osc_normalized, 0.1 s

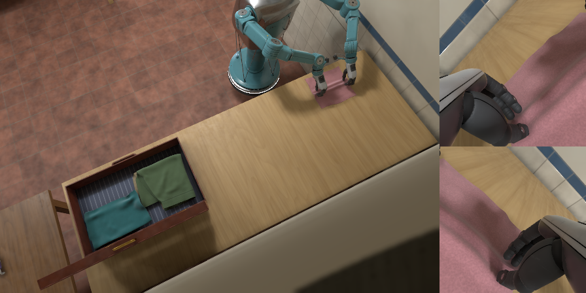R 677 -50 26, 1 0 -100, 98 -21 1, 18, tips 15 30 124, 21 63 125, 4 63 125. L 716 135 25, 1 -1 -100, -98 21 -1, 18, tips 15 -30 124, 21 -63 126, 4 -63 125. Base. Camera 1140 -1021 1602, -30 15 -94, 55 83 -4

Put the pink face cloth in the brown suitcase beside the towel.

[0.000, -0.001, -0.011, 0.000, 0.000, 0.000, 0.63, 0.000, 0.000, 0.000, 0.000, 0.000, 0.000, 0.000, 0.000, 0.000, 0.000, -0.001, -0.011, 0.000, 0.000, 0.000, 0.63, 0.000, 0.000, 0.000, 0.000, 0.000, 0.000, 0.000, 0.000, 0.000, 0.000, 0.000, 0.000]
